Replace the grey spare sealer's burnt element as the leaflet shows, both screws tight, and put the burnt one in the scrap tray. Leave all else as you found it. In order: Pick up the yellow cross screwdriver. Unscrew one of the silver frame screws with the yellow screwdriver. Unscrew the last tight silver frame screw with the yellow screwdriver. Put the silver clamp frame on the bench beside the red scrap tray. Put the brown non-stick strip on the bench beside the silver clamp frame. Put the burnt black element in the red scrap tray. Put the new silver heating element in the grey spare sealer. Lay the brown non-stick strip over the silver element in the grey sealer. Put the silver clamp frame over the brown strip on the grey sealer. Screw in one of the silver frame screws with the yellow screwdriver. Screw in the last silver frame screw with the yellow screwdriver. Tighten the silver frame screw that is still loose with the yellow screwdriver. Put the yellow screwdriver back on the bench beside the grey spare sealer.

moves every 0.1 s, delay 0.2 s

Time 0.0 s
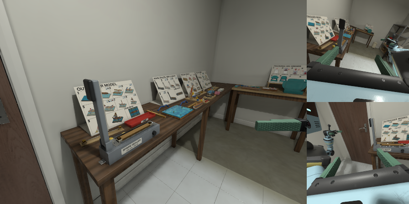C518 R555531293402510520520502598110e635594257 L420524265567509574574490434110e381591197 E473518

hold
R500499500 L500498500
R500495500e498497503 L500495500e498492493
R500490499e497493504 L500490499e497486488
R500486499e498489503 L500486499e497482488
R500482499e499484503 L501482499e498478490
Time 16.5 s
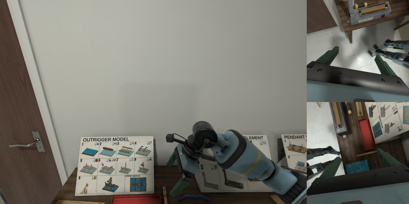C518 R519603338453588502502499600110e609588310 L381604247523588541588500452110e378542149 E473518

E544561
E559581
E559581
E543558
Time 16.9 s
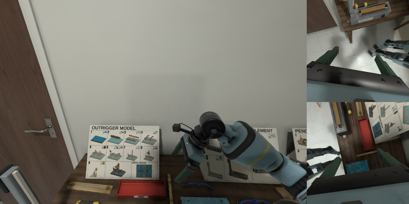C526 R531600336453588507514499599110e618584298 L384600261527588538582500443110e370539164 E479527

hold
hold
hold
hold
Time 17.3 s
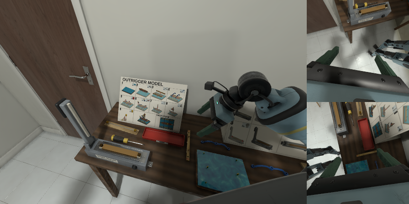C541 R551594331456588516531499595110e629579278 L392594284534588533570500429110e361533191 E489541

hold
hold
R481508506500500499493
R462516511500499499486
R454519514499499499500
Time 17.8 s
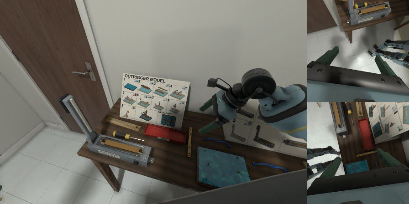C541 R548595332456588516532499595110e626580280 L392594285534588533570500428110e361533191 E490541

R454519514499499498479
R455519513500499498500
R456518513500499499471
R456519513500499499500
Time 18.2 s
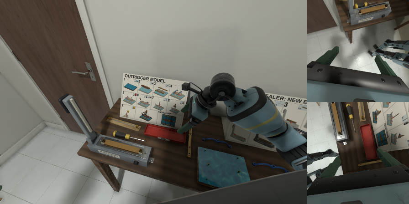C541 R528604338458590513530500595097e609588292 L392594284534588532570500428110e361533191 E490541

R455519513500499499491
R455519513500499499500
R456519513500499499493
R456519513500499499500
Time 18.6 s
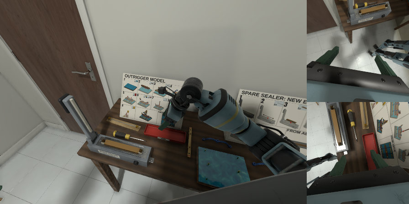C541 R509612344460591512528500596074e592592300 L392594284534588532570500428110e361533191 E490541

R456518514500499499493
R455519514500499499500e455501507
R455519514500499499492e454500505
R456520513500499499500
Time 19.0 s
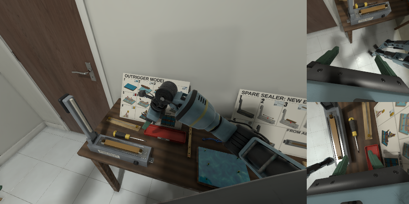C541 R489621350461592510526500597060e573593305 L392594284534588532570500428110e361533191 E490541

R457520513500499499494
R461521512500499499500
R468521510500499499500
R479522508
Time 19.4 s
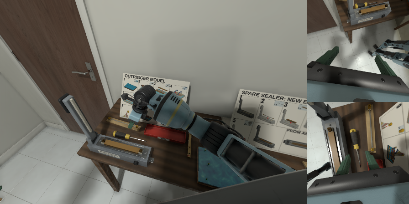C541 R471630355464593509524500597046e553590306 L392594284534588532570500428110e361533191 E490541

R488521505
R495514502
hold
hold
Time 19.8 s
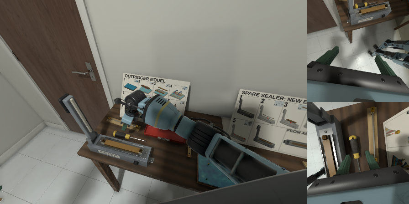C541 R464638358464593509524500597046e545588305 L392594284534588532570500428110e361533191 E490541

hold
hold
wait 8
R500508494500500500503
R500516490
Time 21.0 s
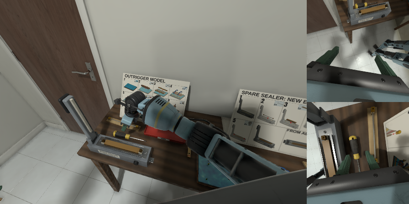C541 R464638358464593509524500597046e545589305 L392594284534588533570500428110e361533191 E490541

R500520491500501500494
R499519495
R499519497
R499519499
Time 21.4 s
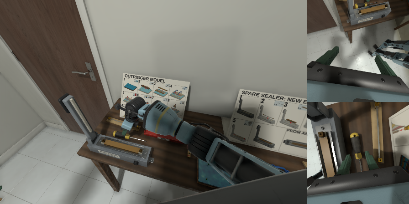C541 R464645354464593509525500597043e546593303 L392594284534588533570500428110e361533191 E490541

R500519500
R500519500500500500497
R500519500500500500507
R500517500
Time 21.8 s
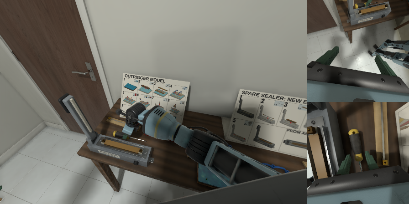C541 R464654354464593509524500597040e544594301 L392594284534588533570500428110e361533191 E490541

R500510500
hold
R500501500
R500501500500500500489
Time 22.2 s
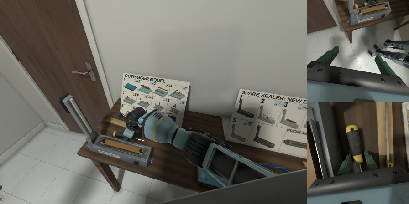C541 R464659354464593509524500597040e542595300 L392594284534588533570500428110e361533191 E490541

hold
hold
hold
R500499500500500500471
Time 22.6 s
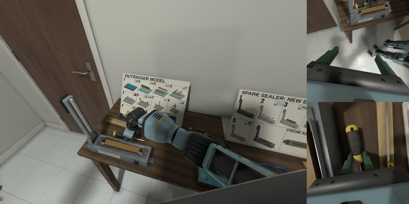C541 R464659354464593509524500597029e542595300 L392594284534588533570500428110e361533191 E490541

hold
hold
hold
R500481500 L517489513502505496491
R501462500e511496506 L534478526504510492483
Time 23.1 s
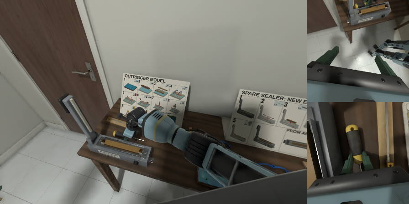C541 R464659354464593509524500597027e542595300 L392594284534588533570500428110e361533191 E490541

R502455500 L540475530505512490500
R503457498500499501500 L540475530505512490488
R507457494500497503500 L539474529506512490500
R512457489500495506500 L539474529506512490492
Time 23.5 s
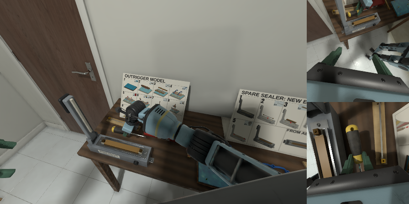C541 R465643354464593509524500597027e548593303 L406585294548582531559496419086e357544205 E490541

R517459486500492509500 L539474529505512490500
R519460484500490511500 L540474530505512490491
R519460483499490512500 L539474530506512490500e510519553
R520460482499491512500 L539475528506512490491e513515551
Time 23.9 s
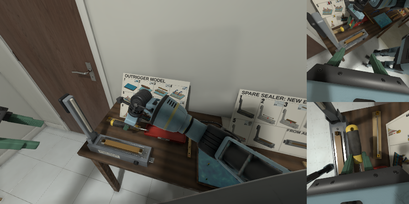C541 R470625349453588507515501599027e562593305 L424574307565571527542495409069e358556227 E490541

R520459482500491512500 L542478527506513490500e517515551
R520459482500490511500e524502496 L545484526506513490497e521515549
R521459482500490511500 L546494524504509492500
R521460482499490512500 L547505521502505495500
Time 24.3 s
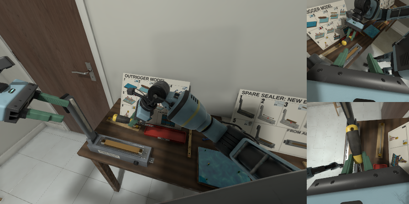C541 R479607341438579500502502600027e574594304 L442563319580558518523498403055e366562249 E490541

R520460482499490512500 L547514516
R519462484500491510500 L543518511
R512477490500494506500 L525513505
R503492496 L508505501
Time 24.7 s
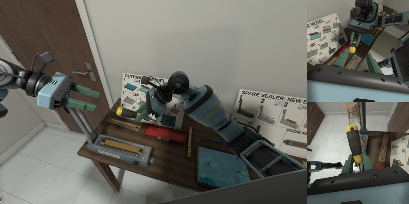C541 R488589333427567490487500599027e583593302 L463567327584553513515500401055e375568263 E490541

hold
hold
hold
hold
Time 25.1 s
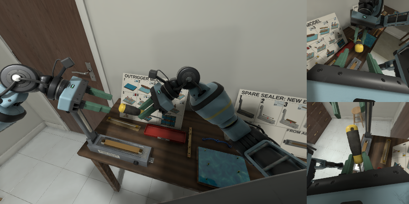C541 R490585331425565487483500599027e584593302 L468569328584553514516500401055e376569264 E490541

hold
hold
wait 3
L509505500
L518509500500500500503
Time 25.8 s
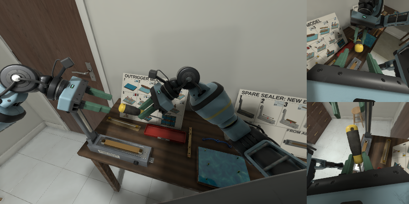C541 R489585331425565487483500599027e584593302 L467569328584553514516500401055e376569264 E490541

L522511501
L520511503500500500493
L519512503
L519512504500500500492
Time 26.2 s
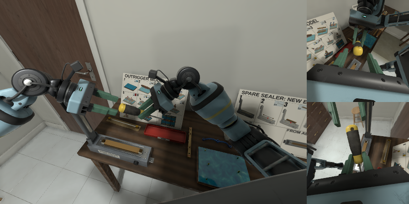C541 R489585331425565487483500599027e583593302 L475573328584553513516500401058e380571267 E490541

L519513504
L519512503
L511507502
hold
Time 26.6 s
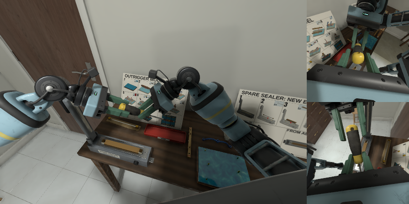C541 R489585331425565487483500599027e584593302 L483578330584553513516500401046e385574271 E490541

R500499500 L500499500
L500499499500500500489
hold
L500500500
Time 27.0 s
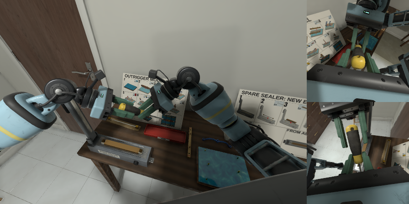C541 R490585331425565487483500599027e584593303 L485579330584553513516500401046e385574272 E490541

hold
L500500500500500500465
R500500500
hold
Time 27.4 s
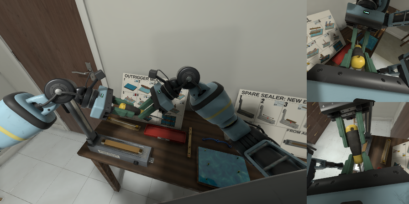C541 R490585331425565487483500599027e584593303 L485579330584553513516500401033e385574272 E490541

hold
R500500500500501500519
hold
R500500500500500500500
hold
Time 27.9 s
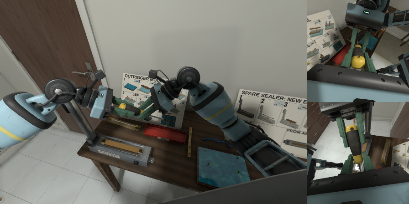C541 R490585331425565488484500599044e584593302 L485579330584553513516500401033e385574272 E490541

R509493502
R524479505
R536469506500500500505
R539468506e519485502
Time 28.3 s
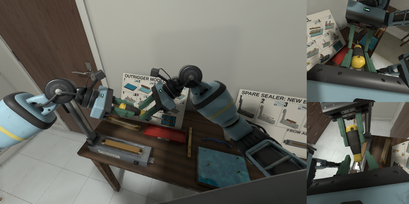C541 R495581332425564488484500599046e587591303 L485579330584553513516500401033e385574272 E490541

R539481505500503498500 L494500496499498503500
R540503501499508494500 L483498490496494510500
R541518498499511491500 L476496485495492514500
R541521498499512490500 L475496483494491516500
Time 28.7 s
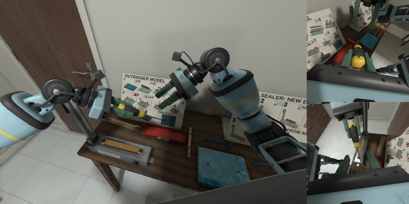C541 R512574334427567492490501599051e598586301 L482579328579559515520499402033e383571270 E490541

R542522498499513489500 L474496483494491516500
R542522498499513489500 L474495483494492515500
R542522498500512490500 L473496483494492515500
R542522497499512490500 L474496483494491516500
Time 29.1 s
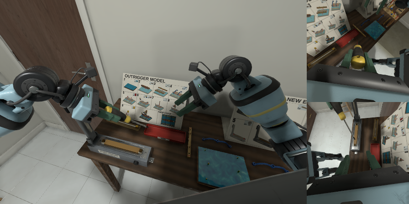C541 R530583333438578504509502600051e613585291 L470577321561577520534497406033e377560268 E490541

R543521497499513489500e528493474 L474495483494491516500
R543521497499513489500 L473494483494492516500
R533517498500509492500 L479496486495494512500
R515508499500504496500 L491498493497497506500
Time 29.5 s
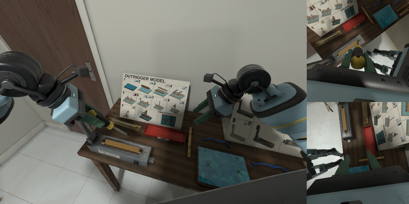C541 R549593331452587514529501596051e626582279 L458575314538590520547500411033e374551266 E490541

L498500499
hold
hold
hold
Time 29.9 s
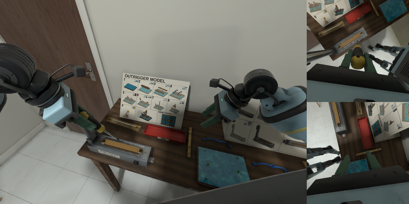C541 R553595331456588515532500595051e629580276 L456575312532593518549500413033e374550266 E490541

hold
R500500500 L501500499
hold
hold
hold
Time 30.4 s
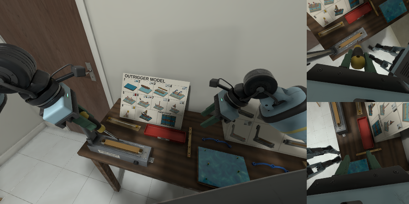C541 R553595331456588515532500595051e629581277 L456575312532593518549500413033e374550266 E490541

L519506505498504505500e517495522
L538512511496507509500e537492542
L546515514495508512500
L545514514495508512500
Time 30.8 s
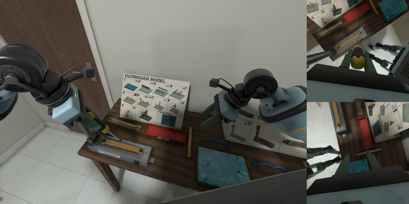C541 R553594331456588515532500595051e629581277 L464577314527595513544500410033e382548275 E490541

L543515512495509511500
L542515511496509511500
L538517511496508511500
L533518510496507510500
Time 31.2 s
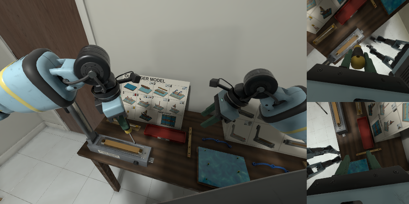C541 R553594331456588515532500595051e629580277 L483584319510599504532500405033e406546291 E490541

L523520507498504506500
L514519504
L506512502
L501504500
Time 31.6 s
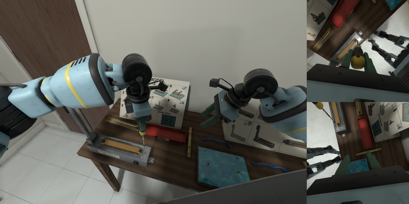C541 R553594331456588515532500595051e628580277 L494593322499600500526500403033e421547296 E490541

hold
L500500500
hold
hold
hold
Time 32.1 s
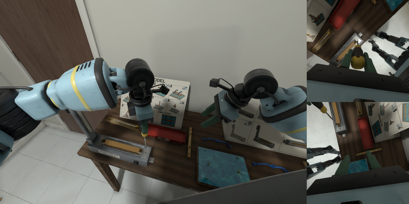C541 R553594331456588515532500595051e629580277 L494594322500600500526500403033e422548296 E490541

L499499501
hold
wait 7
L500503500500521500500
L499505500500542500500
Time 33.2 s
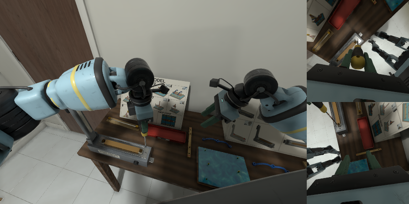C541 R553594331456588515532500595051e629580277 L494594322500600500526500403033e421548296 E490541

L499506499500548500500
L499505499501549499500
L500506500501550499500
L500506500500549500500
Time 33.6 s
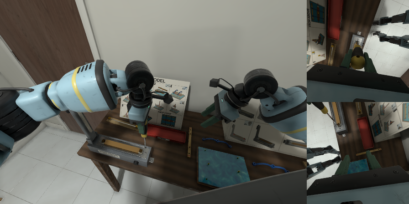C541 R553594331456588515532500595051e629580277 L494596322500600500451501413033e421549296 E490541

L500506499500549500500
L499505499500549500500
L499505500501549500500
L499505500501549499500
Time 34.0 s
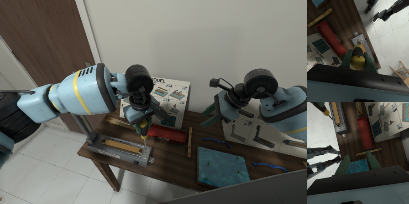C541 R553594331456588515532500595051e629580277 L493599322500600500408500461033e421550296 E490541

L499506500500549499500
L499506500500550500500
L499505500501549500500
L500505500501546500500
